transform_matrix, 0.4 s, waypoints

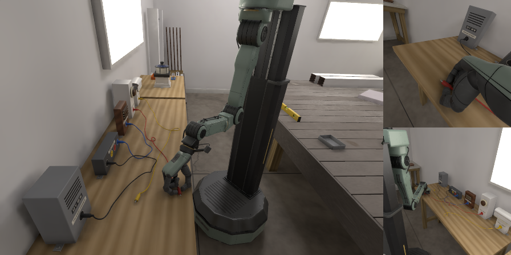R 622 174 -3, 5 34 -94, 99 -16 0, 6, tips 23 38 128, 24 73 131, 7 53 89, -13 48 79. Base. Camera 965 644 627, -56 -67 -49, -78 62 4
matrix: 0.149 0.987 0.054 0.622 0.928 -0.158 0.337 0.174 0.342 0.000 -0.940 -0.003; gripper: 0.006; thumb: 0.023 0.038 0.128; index: 0.024 0.073 0.131; middle: 0.007 0.053 0.089; ring: -0.013 0.048 0.079
base: 0.000 0.000 0.000

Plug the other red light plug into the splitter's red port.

matrix: 0.149 0.987 0.053 0.622 0.928 -0.159 0.336 0.173 0.341 -0.001 -0.940 -0.005; gripper: 0.001; thumb: 0.022 0.039 0.128; index: 0.024 0.066 0.131; middle: 0.008 0.053 0.089
